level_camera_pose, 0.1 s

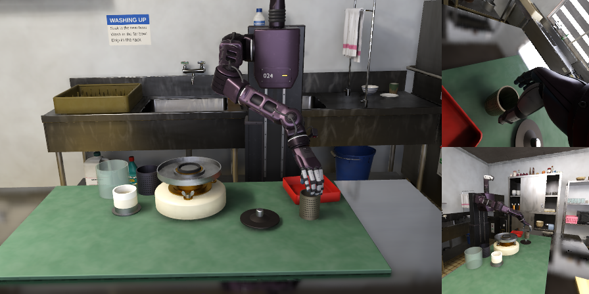R 252 494 1086, -1 100 0, 38 1 -93, 71, tips 13 -2 105, 18 81 106, 3 82 105, -11 81 102, -24 82 89. Base. Camera 601, -1 32 95, 100 2 0
R563624521499600500538501407071t500500500i500500500m500500500r500500500l500500500 B500500500

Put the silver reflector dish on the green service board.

R556616525499600494534494406053t500508499i500490500m500488500r500488500l501491503
